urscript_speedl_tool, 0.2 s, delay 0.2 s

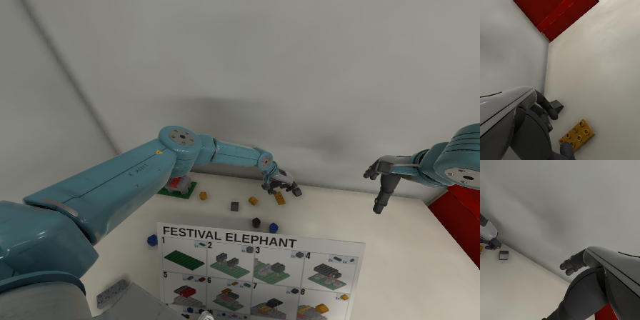R 344 327 263, 0 100 0, 40 0 92, 96, tips 15 -12 123, 21 106 124, 4 106 125. L 173 548 427, 0 100 0, -98 0 -20, 26, tips 16 -18 107, 16 -75 107, 6 -44 75. Base. Camera 587, 0 65 76, 100 0 0

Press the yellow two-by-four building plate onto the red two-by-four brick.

speedl(in_tool([0.000, 0.000, 0.000, 0.00, 0.00, 0.00]), a=5) # right
rq_move(0) # right
set_thumb([0.000, 0.000, 0.000]) # right
set_index([0.000, 0.000, 0.000]) # right
set_middle([0.000, 0.000, 0.000]) # right
speedl(in_tool([0.000, -0.004, 0.077, 0.00, 0.00, 0.00]), a=5) # left
rq_move(186) # left
set_thumb([0.000, 0.000, 0.000]) # left
set_index([0.000, 0.000, 0.000]) # left
set_middle([0.000, 0.000, 0.000]) # left
set_base([0.000, 0.000, 0.00])
